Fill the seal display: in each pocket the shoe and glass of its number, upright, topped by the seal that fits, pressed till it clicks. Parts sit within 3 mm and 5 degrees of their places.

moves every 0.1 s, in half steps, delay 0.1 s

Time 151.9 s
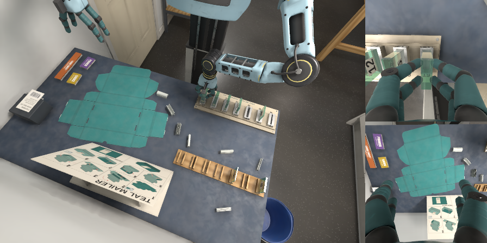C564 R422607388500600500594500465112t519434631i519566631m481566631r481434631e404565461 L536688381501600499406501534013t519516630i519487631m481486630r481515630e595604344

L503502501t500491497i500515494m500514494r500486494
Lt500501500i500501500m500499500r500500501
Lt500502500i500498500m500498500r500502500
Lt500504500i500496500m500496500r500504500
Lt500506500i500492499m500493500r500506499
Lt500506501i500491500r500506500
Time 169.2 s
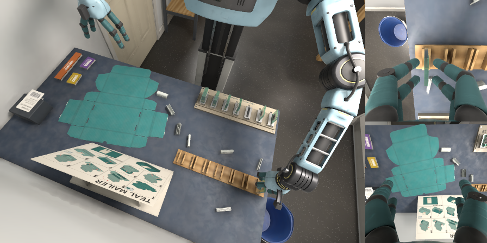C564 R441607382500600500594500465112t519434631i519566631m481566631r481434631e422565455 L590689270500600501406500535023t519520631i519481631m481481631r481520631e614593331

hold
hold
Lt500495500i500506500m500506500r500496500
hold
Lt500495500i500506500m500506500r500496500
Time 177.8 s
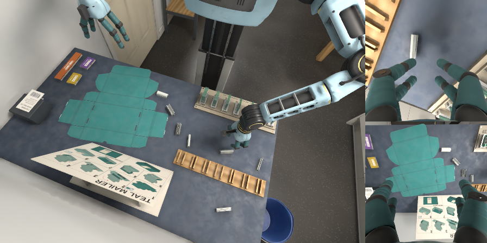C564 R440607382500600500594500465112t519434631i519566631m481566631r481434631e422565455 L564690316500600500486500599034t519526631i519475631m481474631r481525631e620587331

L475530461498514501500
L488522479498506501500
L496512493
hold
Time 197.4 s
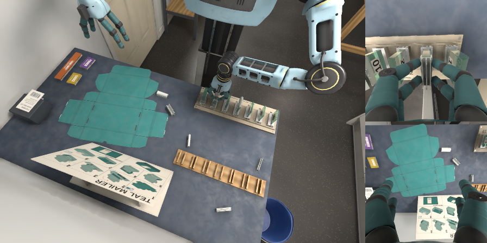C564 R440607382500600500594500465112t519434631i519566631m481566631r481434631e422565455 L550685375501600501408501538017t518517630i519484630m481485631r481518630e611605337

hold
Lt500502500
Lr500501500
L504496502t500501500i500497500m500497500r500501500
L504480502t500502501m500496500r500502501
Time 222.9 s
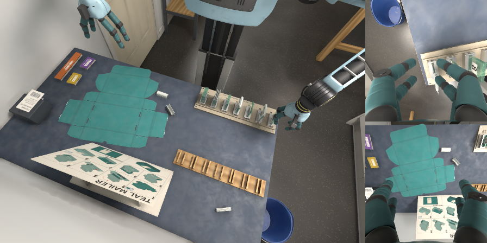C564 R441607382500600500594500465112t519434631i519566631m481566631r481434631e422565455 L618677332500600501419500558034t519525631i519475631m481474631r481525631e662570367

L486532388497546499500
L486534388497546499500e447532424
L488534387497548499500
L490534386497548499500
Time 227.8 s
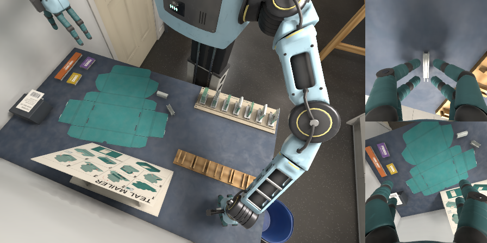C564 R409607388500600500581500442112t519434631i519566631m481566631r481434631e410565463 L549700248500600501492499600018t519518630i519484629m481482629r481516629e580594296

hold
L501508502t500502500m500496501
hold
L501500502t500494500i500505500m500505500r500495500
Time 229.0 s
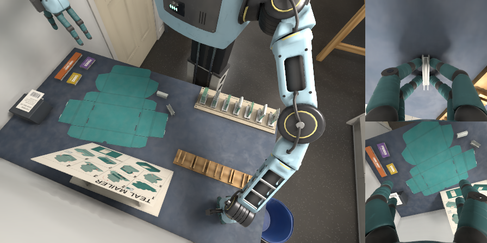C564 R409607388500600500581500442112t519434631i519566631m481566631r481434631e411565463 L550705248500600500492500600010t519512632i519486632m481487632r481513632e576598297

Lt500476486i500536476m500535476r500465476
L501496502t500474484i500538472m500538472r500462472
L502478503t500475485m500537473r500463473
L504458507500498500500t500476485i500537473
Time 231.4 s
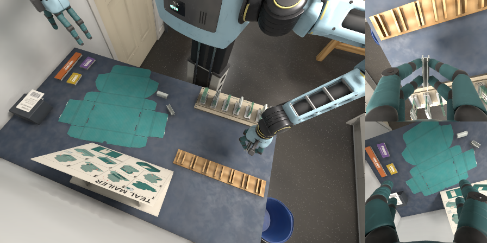C564 R409607388500600500581500442112t519434631i519566631m481566631r481434631e410566463 L574672307500600499419500559006t519510630i519488631m481488631r481511630e626564328

hold
B499499501
B493495509
B482486523
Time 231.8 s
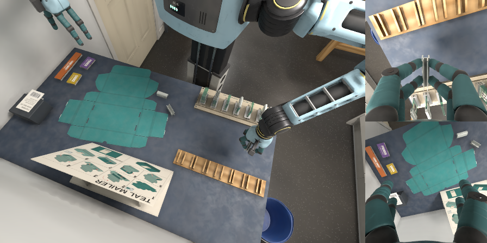C564 R409607388500600500581500442112t519434631i519566631m481566631r481434631e410566463 L575672307500600500419500559006t519510630i519488631m481488631r481511630e626564328

B470475539
L501496513498498501500 B461466551
B457462557
B457463557
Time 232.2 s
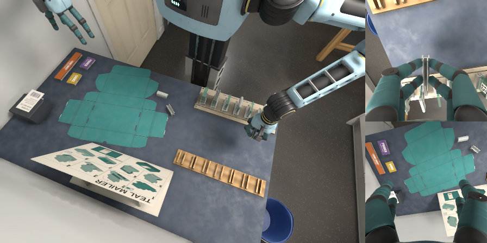C564 R411607389500600501587500450112t519434631i519566631m481566631r481434631e405566466 L583672325500600500414500550006t519510630i519488631m481488631r481511630e632564352

B461467551
B470475540
B482485524
hold
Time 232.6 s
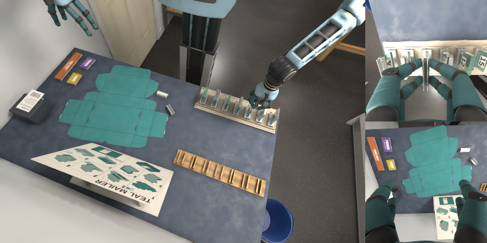C564 R411607396500600500593500463112t519434631i519566631m481566631r481434631e394566468 L591671358500600499407500537006t519510630i519488631m481488631r481511630e637564388

hold
hold
hold
Li500538472m500538472
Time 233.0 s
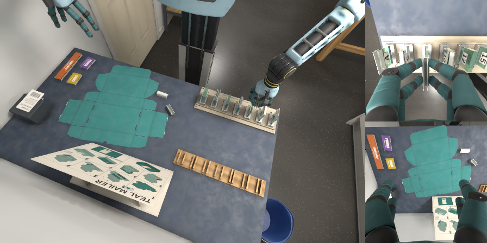C564 R412607394500600500594500465112t519434631i519566631m481566631r481434631e393566468 L592672359500600500406500535006t519510630i519488631m481488631r481511630e637564392

L500496507
hold
hold
hold
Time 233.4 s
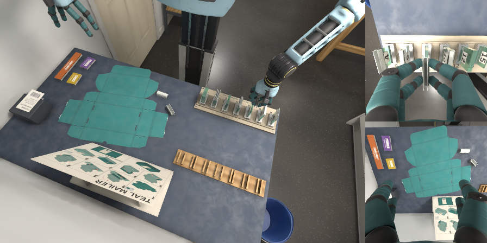C564 R411607395500600500594500465112t519434631i519566631m481566631r481434631e393566468 L592672359500600500406500535006t519510630i519488631m481489631r481511630e637564392

hold
hold
hold
L500514507
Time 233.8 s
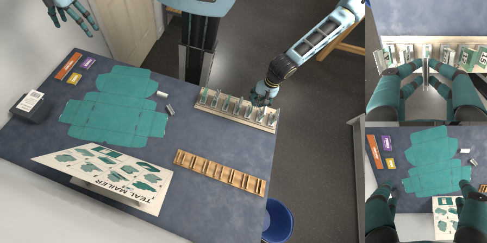C564 R412607395500600500594500465112t519434631i519566631m481566631r481434631e393566468 L592672359500600500406500535006t519510630i519488631m481489631r481511630e637564392

L501530509
L501540509
L501538506
L502526503
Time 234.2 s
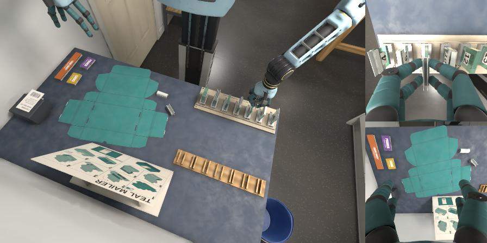C564 R411607395500600500594500465112t519434631i519566631m481566631r481434631e393566468 L592676360500600500406500535006t519510630i519488631m481489631r481511630e636566389

hold
hold
hold
L497506502499502498500
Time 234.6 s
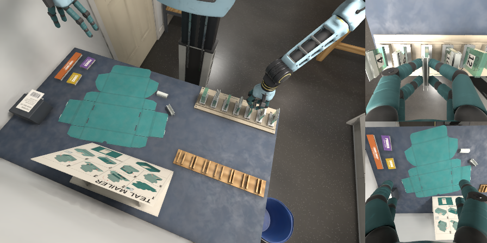C564 R411607395500600500594500465112t519434631i519566631m481566631r481434631e393566468 L592679360500600500406500535006t519510630i519488631m481489631r481511630e636567387

L496514500500504496500t500478488
L496518500
L498516501
L501516502
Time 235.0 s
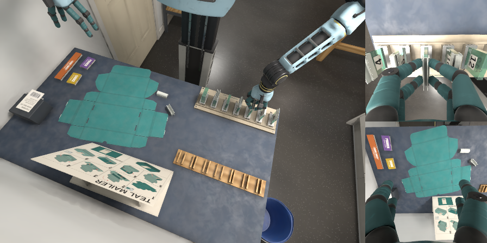C564 R411607395500600500594500465112t519434631i519566631m481566631r481434631e393566468 L592682360502600500407502537006t519510630i519488631m481489631r481511630e635569384

L501516502
L501512502
hold
hold
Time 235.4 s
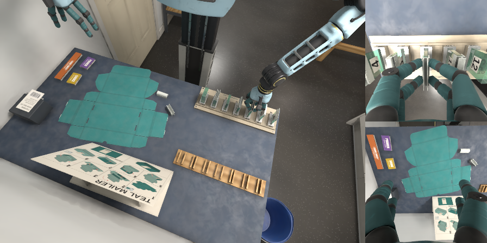C564 R411607395500600500594500465112t519434631i519566631m481566631r481434631e393566468 L592684360502600500407502537006t519510630i519488631m481489631r481511630e634570382

hold
L501506502
L502512503
L502516503
L502518503
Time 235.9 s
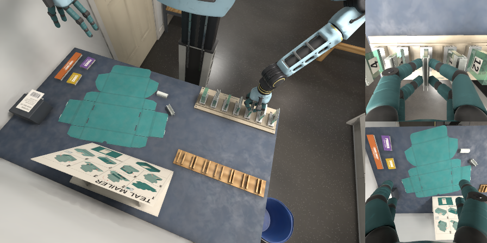C564 R411607395500600500594500465112t519434631i519566631m481566631r481434631e393566468 L592685360502600500407502537006t519510630i519488631m481489631r481511630e634571382

L504522502
L506524503t500476486i500537474m500537474
L507524500
hold
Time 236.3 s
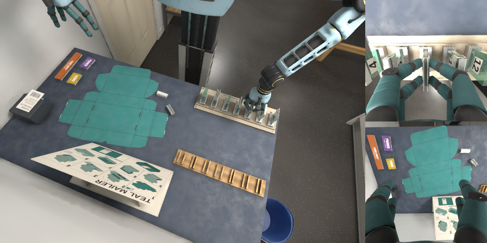C564 R411607395500600500594500465112t519434631i519566631m481566631r481434631e393566468 L591685360502600499407502537006t519510630i519488630m481488631r481510630e634571381

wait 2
L506514499
L508506498
L507502496
L505500497t500481490i500530482m500530482r500471482
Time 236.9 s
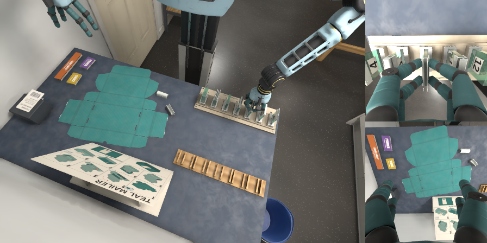C564 R411607395500600500594500465112t519434631i519566631m481566631r481434631e393566468 L592685360502600500407502537006t519510629i519488630m481488631r481510630e634571381

Lt500493497i500511495m500511495r500489495
Lt500501500i500499500m500499500r500501500
Lt500503500i500497500m500497500r500503500
Lt500505500i500496500m500496500r500505500
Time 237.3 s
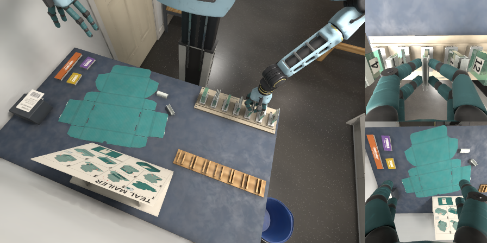C564 R411607395500600500594500465112t519434631i519566631m481566631r481434631e393566468 L592685360502600500407502537008t519511630i519486631m481487631r481511630e634571382

Lt500507501i500494500m500494500r500507501
Lt500507501r500507501
Lt500504501i500497500r500504500
L499496503m500499500r500502500
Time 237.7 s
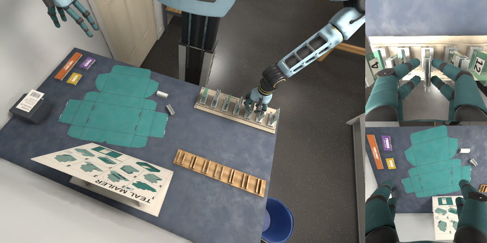C564 R411607395500600500594500465112t519434631i519566631m481566631r481434631e393566468 L592685359502600500407502537021t519518630i519481631m481481631r481518631e634571382

L499478503
L499458503t500506500i500494500m500494500r500507500
L491444505499498503500t500508500i500493500m500492500r500508500
L482446508500496504500
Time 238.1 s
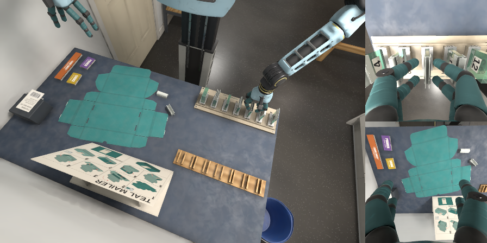C564 R411607395500600500594500465112t519434631i519566631m481566631r481434631e393566468 L592682360502600500407502537026t519521631i519479631m481479631r481521631e635569384

L455462514500488504500
L430478519501478502500m500499500
L408492525500468500500i500499500
L400498527500460500500
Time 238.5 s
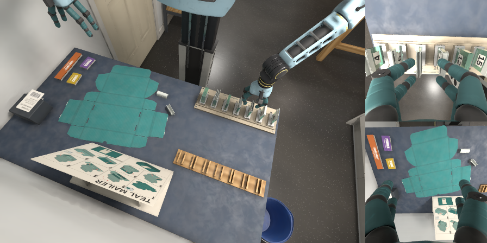C564 R412607395500600500594500465112t519434631i519566631m481566631r481434631e393566468 L586675362500600500405500531038t519528631i519473631m481472631r481527631e635567386

L397500529500456500500
L397500529501454502500
L397500529501454502500e444552415
L397500529500456500500
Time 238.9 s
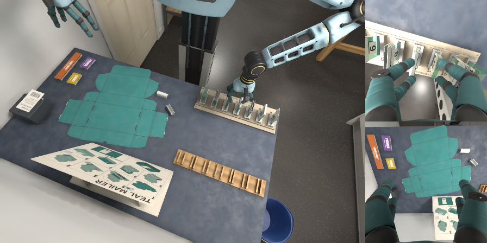C564 R411607395500600500594500465112t519434631i519566631m481566631r481434631e393566468 L568675366500600500400500507039t519528631i519473631m481473631r481527631e630576374

L397500529500456500500
L397500529498456501500
L398502531499454503500
L398504531499454503500
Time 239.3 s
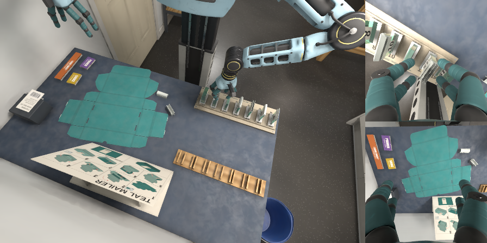C564 R411607395500600500594500465112t519434631i519566631m481566631r481434631e393566468 L550675371501600500402501480039t519528631i519473631m481473631r481527631e617586359

L398508531501454502500
L397514529500456500500
L399520528500456500500
L400524530500456500500e396560491
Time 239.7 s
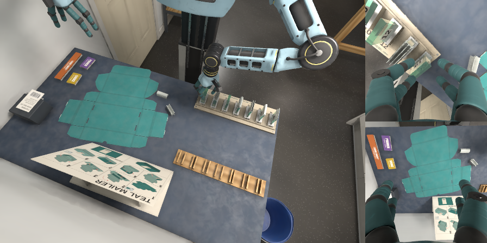C564 R411607395500600500594500465112t519434631i519566631m481566631r481434631e393566468 L532676375500600500411500454039t519528631i519473631m481473631r481527631e601597352

L400526530499454503500
L398528531499454503500
L397530529499456503500
L399530528499456503500
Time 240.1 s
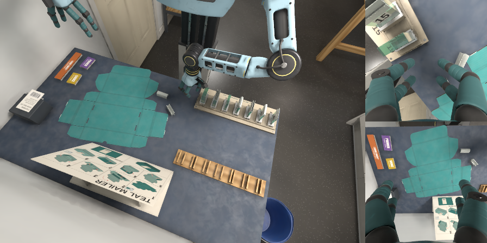C564 R411607395500600500594500465112t519434631i519566631m481566631r481434631e393566468 L514681380501600500427501432039t519528631i519473631m481473631r481527631e582608352

L399530528499456503500
L399532528499456503500
L399532528499464503500
L403534528499474503500
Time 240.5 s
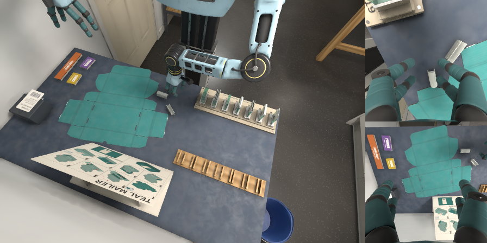C564 R411607395500600500594500465112t519434631i519566631m481566631r481434631e393566468 L494687386501600500450501414039t519528631i519473631m481473631r481527631e562618360

L425536522499486503500
L451536514
L478526506
hold
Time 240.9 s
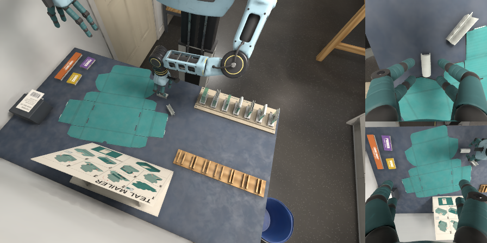C564 R411607395500600500594500465112t519434631i519566631m481566631r481434631e393566468 L482693389501600500458501409039t519528631i519473631m481473631r481527631e552620365

hold
hold
hold
hold
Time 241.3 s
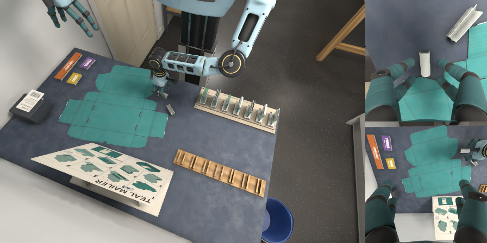C564 R411607395500600500594500465112t519434631i519566631m481566631r481434631e393566468 L481694389500600500458500409039t519528631i519473631m481473631r481527631e551621366

hold
hold
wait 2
L502512503500494500500
L500526504500490500500
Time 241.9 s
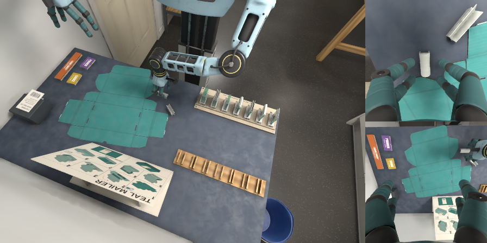C564 R411607395500600500594500465112t519434631i519566631m481566631r481434631e393566468 L481694389500600500458500409039t519528631i519473631m481473631r481527631e551621366

L500540507500490500500
L500544504500492500500
L502542503
L503534501
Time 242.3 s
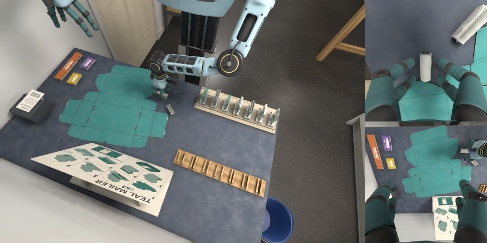C564 R411607395500600500594500465112t519434631i519566631m481566631r481434631e393566468 L480700390500600500462500407039t519528631i519473631m481473631r481527631e550622369

L503522501498500501500
hold
hold
Lt500495500i500505500m500505500r500495500
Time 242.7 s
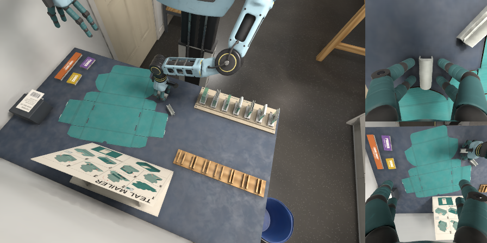C564 R411607395500600500594500465112t519434631i519566631m481566631r481434631e393566468 L480705390500600500463500407039t519528631i519473631m481473631r481527631e549623371

hold
Lt500495500i500505500m500505500
Lt500495500i500505500m500505500r500495500
Lt500495500i500505500m500505500r500496500
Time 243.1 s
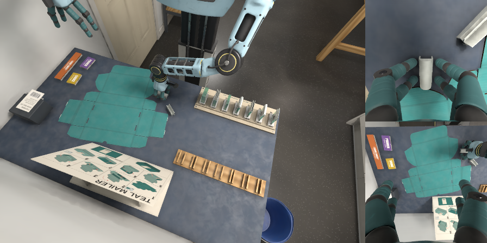C564 R411607395500600500594500465112t519434631i519566631m481566631r481434631e393566468 L480705390500600500463500407030t519523631i519477631m481477631r481523631e549623371

Lt500495500i500505500m500505500r500496500
Lt500495500i500505500m500505500r500496500
Lt500501500i500500499m500502500r500496500
Lt500495498i500508497m500508497r500493498
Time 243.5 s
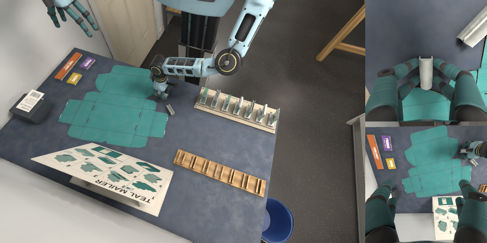C564 R411607395500600500594500465112t519434631i519566631m481566631r481434631e393566468 L480705390500600500463500407021t519518631i519481631m481481631r481519631e549623371

Lt500484493i500524489m500524489r500477490
Lt500475487i500537479m500537478r500465479
Lt500473486i500539476m500539475r500462476
L503496501
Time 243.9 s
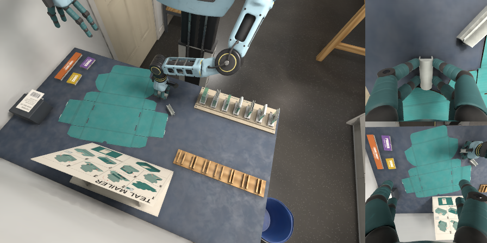C564 R411607395500600500594500465112t519434631i519566631m481566631r481434631e393566468 L480705390500600500463500407018t519516630i519483630m481483631r481517630e549623371

L505478501t500475487
L510456501500504500500
L524446498500514500500
L543450494500526500500
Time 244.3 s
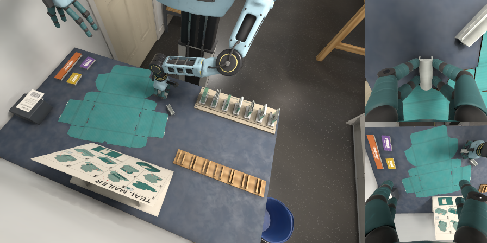C564 R411607395500600500594500465112t519434631i519566631m481566631r481434631e393566468 L481702390500600500463500407017t519516630i519483630m481483631r481517630e550623369

L555462491500538500500
L558470492502544499500
L558474492502548499500
L558476492501548497500
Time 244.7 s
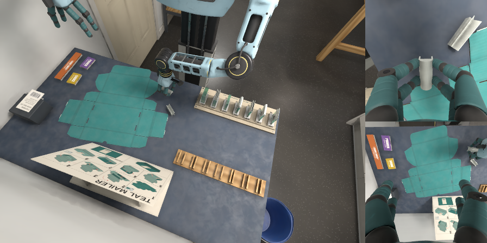C564 R411607395500600500594500465112t519434631i519566631m481566631r481434631e393566468 L488695389499600500446499416017t519516630i519483630m481484631r481517630e558620363

L558476492499548498500
L556476493499548498500
L556476493500548500500
L556476493502548499500e536466466
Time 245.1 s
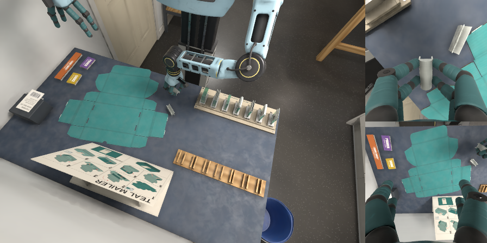C564 R411607395500600500594500465112t519434631i519566631m481566631r481434631e393566468 L498690387500600499424499435017t519516630i519483630m481484631r481517630e565616357

L558476492502548499500e535464468
L555476491501548497500e533462469
L555478491499546498500
L556478493500546500500
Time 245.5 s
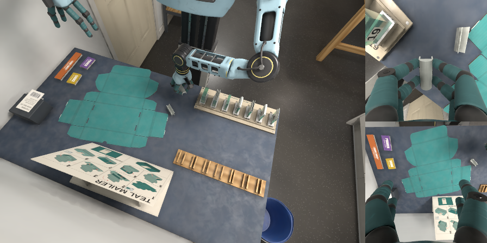C564 R411607395500600500594500465112t519434631i519566631m481566631r481434631e393566468 L507686386500600500409500459017t519516630i519483630m481484631r481517630e572610351

L556476493500548500500
L556476493500548500500
L556476493499548498500
L556478493501546497500
